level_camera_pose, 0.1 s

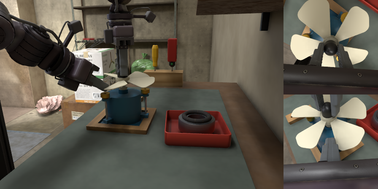R -107 147 579, 54 57 61, 75 0 -66, 0. L -57 117 637, 0 100 0, 26 0 -96, 28. Base. Camera 1131, -1 29 96, 100 3 0
R473537395554557561575500434000 L486529409500600500526500404028 B500500500

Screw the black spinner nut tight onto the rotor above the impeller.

L486530409500600499525499403043
